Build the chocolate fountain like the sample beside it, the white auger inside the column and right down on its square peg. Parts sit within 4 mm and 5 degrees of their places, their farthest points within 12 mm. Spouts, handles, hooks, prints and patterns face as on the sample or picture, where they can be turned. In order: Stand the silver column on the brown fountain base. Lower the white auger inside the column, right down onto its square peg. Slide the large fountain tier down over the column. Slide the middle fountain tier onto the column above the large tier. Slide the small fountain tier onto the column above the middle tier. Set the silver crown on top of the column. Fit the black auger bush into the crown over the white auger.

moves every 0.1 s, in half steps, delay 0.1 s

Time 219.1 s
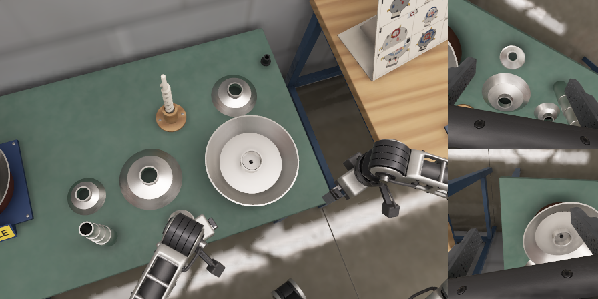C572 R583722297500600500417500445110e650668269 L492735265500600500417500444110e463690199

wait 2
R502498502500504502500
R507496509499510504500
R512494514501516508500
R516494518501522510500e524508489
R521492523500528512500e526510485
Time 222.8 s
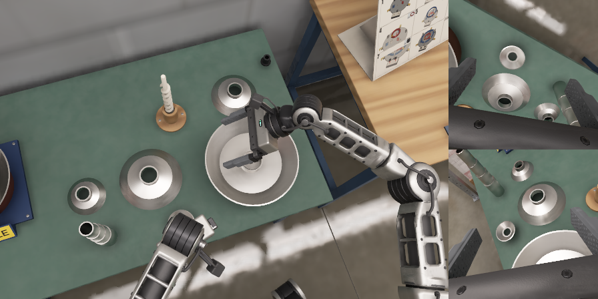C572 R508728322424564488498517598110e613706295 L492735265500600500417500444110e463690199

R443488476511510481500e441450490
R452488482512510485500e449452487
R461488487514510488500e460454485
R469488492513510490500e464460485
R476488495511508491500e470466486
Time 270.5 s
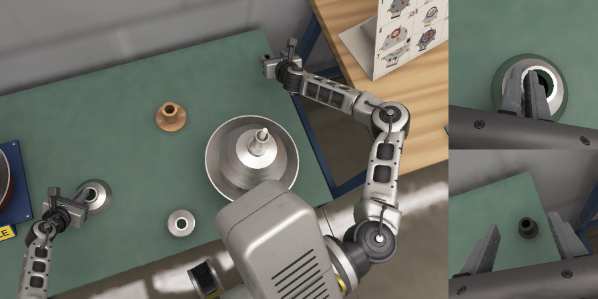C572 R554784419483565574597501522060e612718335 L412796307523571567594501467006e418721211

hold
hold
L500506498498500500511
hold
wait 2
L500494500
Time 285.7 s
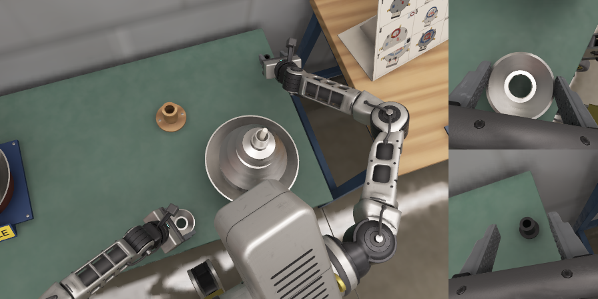C572 R554784419483565574597501522060e612718335 L487789285546582534559500419076e418711218

L522398519
L531398526
L535400529500498500500
L536402531e513448536
L536402531e517446537
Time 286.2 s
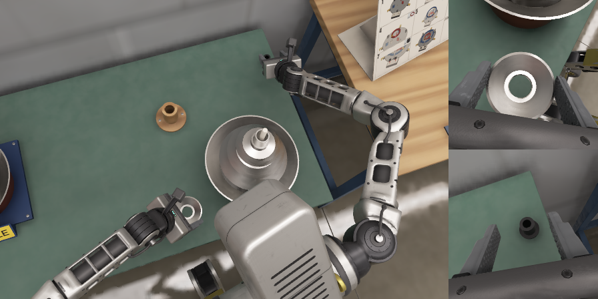C572 R554784419483565574597501522060e612718335 L494762291545582534560500420076e420699223

L536400531e522444535
L536400531500498498500e524448533
L536400531e526450532
L534402533e528452532
L534402533500498500500
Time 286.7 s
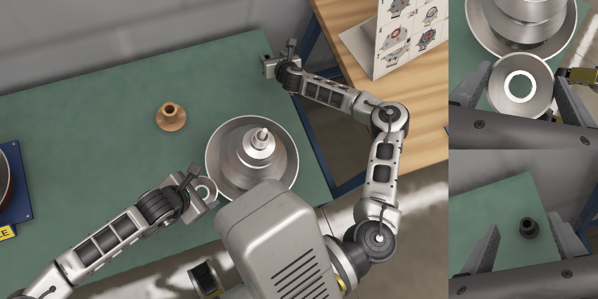C572 R554784419483565574597501522060e612718335 L503738298545582535561500421076e425688230

L536400531
L538402531
L540404535502498500500
L547414542
L558428550500498500500e562456548
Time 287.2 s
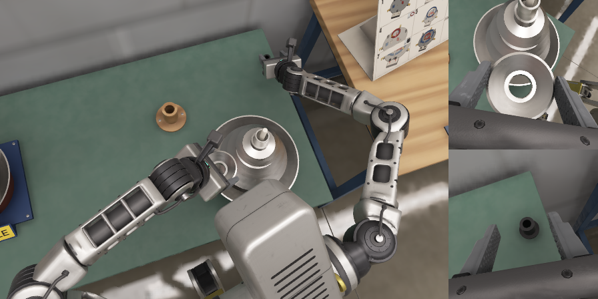C572 R554784419483565574597501522060e612718335 L514710308544582536562500422076e437673242

L571454562500498498500e571464558
L576476566
L574498566502498500500
L567510559
L549514545
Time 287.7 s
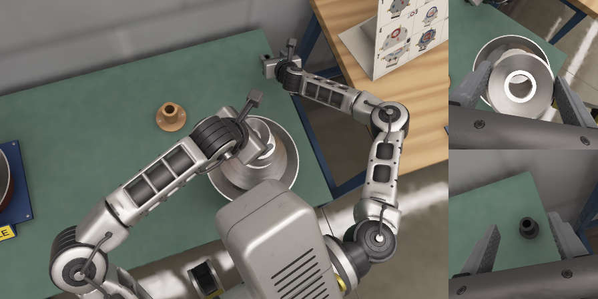C572 R554784419483565574597501522060e612718335 L532702324544582536563500422076e457668258

L529510528500498498500
L513504512
L504502502
hold
hold
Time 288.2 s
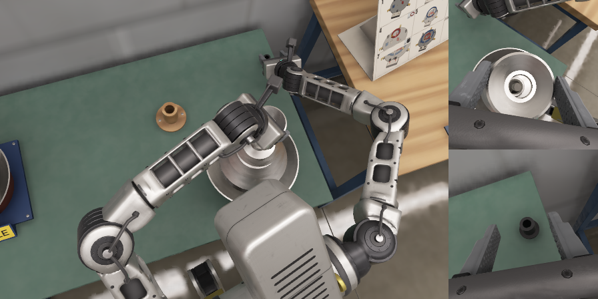C572 R554784419482565574597501522060e612718335 L538703329544582536564500423076e461669262

L498508502
L498518502
L498534500
L500544500
L500544502
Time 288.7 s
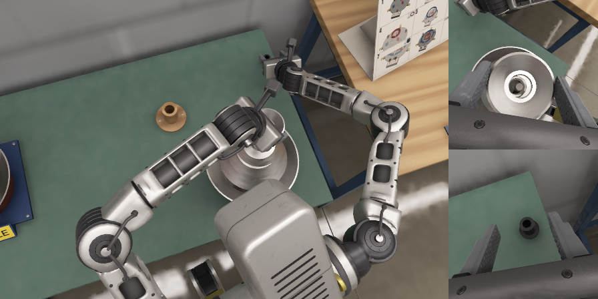C572 R554784419482565574597501522060e612718335 L538709329544582536564500423076e460670262

L500538500
L498530500
L498524500
L500522500
L500522500
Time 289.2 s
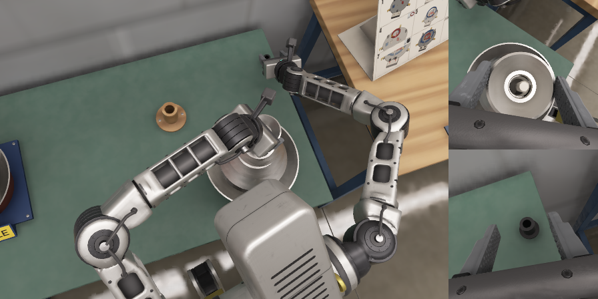C572 R554784419482565574597501522060e612718335 L538717330544582536564500423076e458673263

L500518500
L500514500
L500508500
L500504500
hold
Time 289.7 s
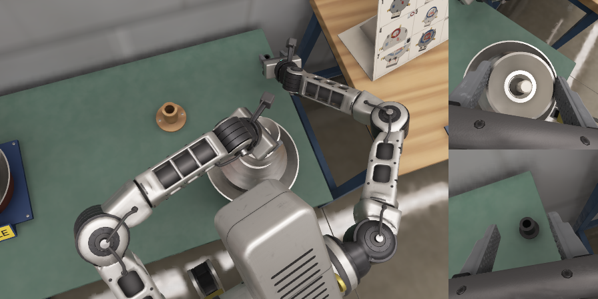C572 R554784419482565574597501522060e612718335 L538721330544582537564500423076e457674264

hold
L500500500500500500528
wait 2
L500500500
R500504502 L496494498
R499510508 L493484495
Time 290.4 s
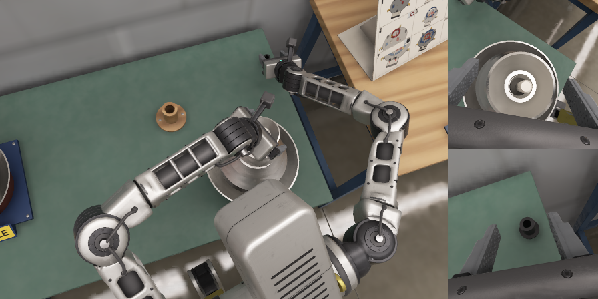C572 R554784419482565574597501522060e612718335 L538721330544582537564500423104e457674264

R496524514502500498500 L483464488e491482479
R495540522 L473444478
R495546526e459524509 L452448466
R495542526 L432476453
R495534520 L418508445500500500505
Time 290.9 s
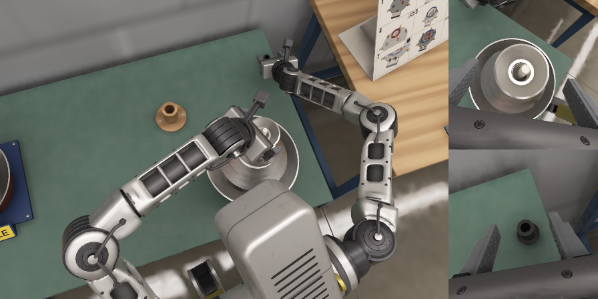C572 R553793424483564575597500522060e604724336 L530711324544582537564500423104e449671254

R496526512 L416530447
R499514508500500500460 L420542449
R499506504500500500460 L426542452
R500502500500500500460 L438532462
R500500500500500500477 L459522474
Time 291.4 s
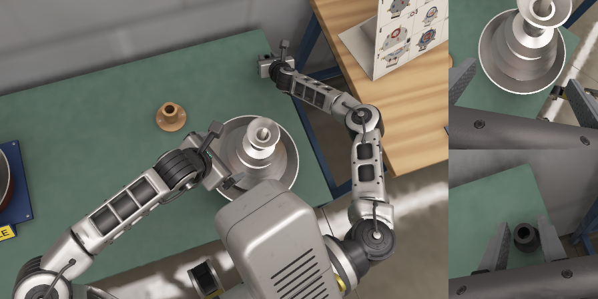C572 R552798427483564575597500523023e600726336 L509719310545581537564500423109e432679238

L477514487
L491506495
hold
hold
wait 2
R500486500
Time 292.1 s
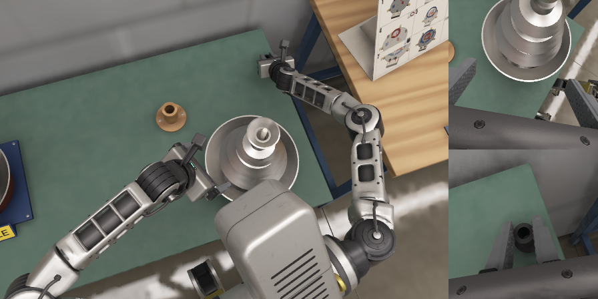C572 R552798427483564575597500523022e600726336 L504721307544582537564500423109e430681236

R500470500500496500500
R499444496500492500500
R496424487500486500500
R492410469500480500500e556436491
R486410450500476500500
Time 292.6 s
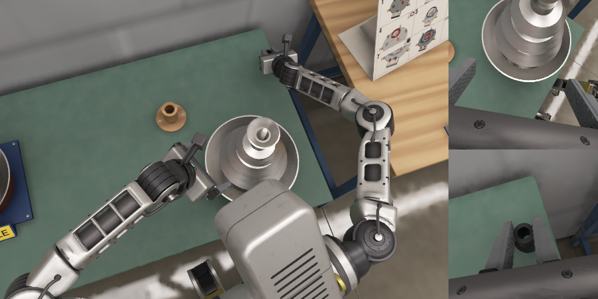C572 R551784425477564574595499530022e609716336 L504721307544582537564500423109e430681236

R484416433500474500500
R484422425498472500500
R482422423498470500500
R480422421500470500500
R482424421500470500500e551470466
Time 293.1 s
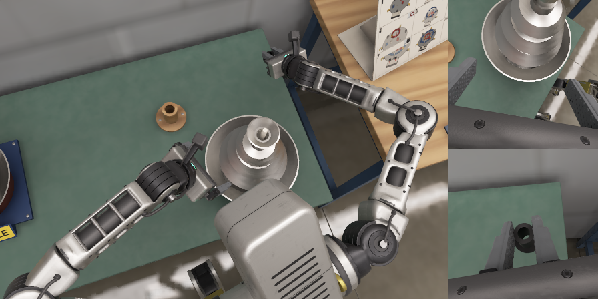C572 R548764408462564567587499550022e623707330 L504721307544582537564500423109e430680236

R482424421498470500500e543470467
R482424421498470500500 Le504494499
R482422421500472500500
R482422421500472502500
R482422419498470500500
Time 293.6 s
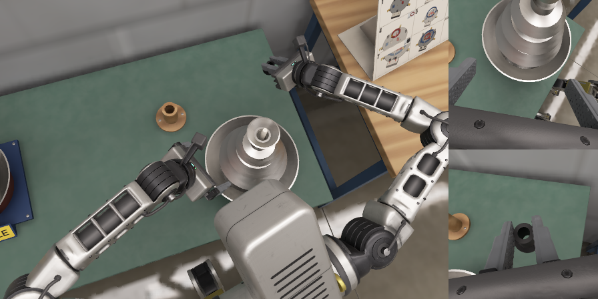C572 R543742385444564553569499573022e637700320 L504721307544582537564500423109e430680235

R482422419498470500500
R482422419500470500500
R484422421500470500500
R484422421500470500500
R484422419498470500500
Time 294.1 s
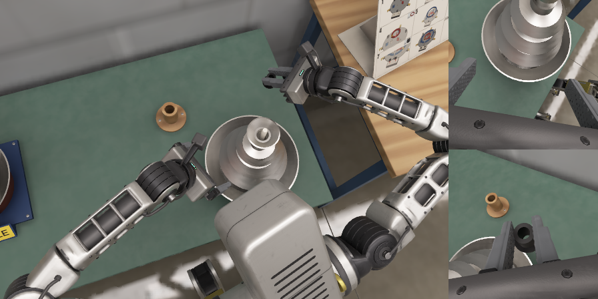C572 R539721364432564536547500588022e641699316 L504721307544582537564500423109e430680235

R485422417498472500500
R483430413500470500500
R482444409500468500500e499480496
R482468407500470502500e501486494
R484490409500472500500e505494495
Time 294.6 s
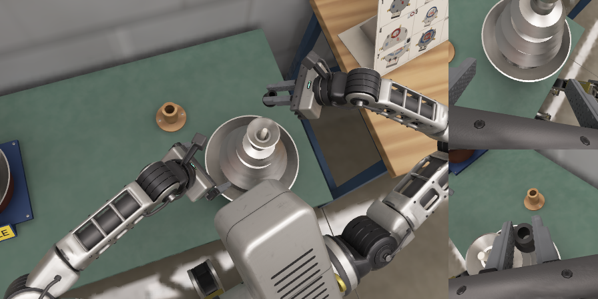C572 R535704343426564519524500597022e641695315 L504721307544582537564500423109e430680235

R489504432498480500500
R493506459498488500500
R496506481
hold
hold
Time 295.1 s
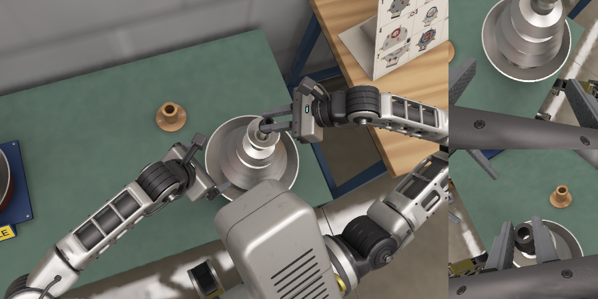C572 R533704328424564506509500600022e641694314 L504721307544582537564500423109e430680235

hold
R500508502
R500514502
R500520502
R500522500
R500530500
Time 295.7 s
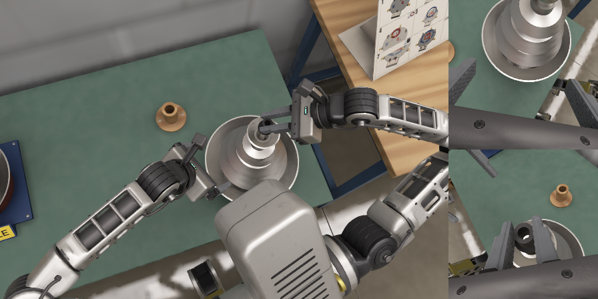C572 R532707328424564506509500600022e642695314 L504721307544582537564500423109e430680235

R500536500
R500536500
R500532500
R500526500
R500518500
